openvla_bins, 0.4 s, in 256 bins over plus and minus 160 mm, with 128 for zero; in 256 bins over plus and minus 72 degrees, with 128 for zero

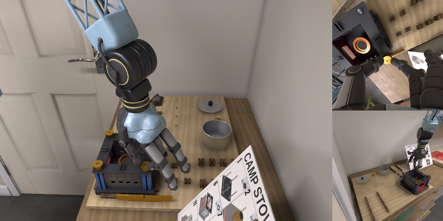R -55 133 663, 6 82 57, 84 27 -47, 17, tips 0 -22 175, 30 102 172, 0 18 177, -30 102 172. Base. Camera 634, -2 -81 -58

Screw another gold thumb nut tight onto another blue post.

128 128 128 130 188 172 18 128 128 128 128 131 126 128 127 128 128 131 126 128 128 128
